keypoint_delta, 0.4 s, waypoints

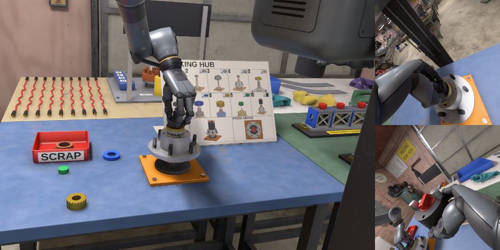R 378 160 1031, -95 26 -15, -16 0 99, 76, tips 10 1 123, 28 93 125, 6 95 125, -17 96 121. L -6 345 929, 0 100 0, -61 0 80, 33, tips 17 -21 123, 26 -70 124, 6 -71 124, -13 -42 57. Base. Camera 505, 3 36 93, 100 -8 0

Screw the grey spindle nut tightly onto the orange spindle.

R501497498496501516502500487t509542496i499476499m499486500r501495500 L501499501542500496460500506t503468490i499515496m500515495r500501501 B500500500
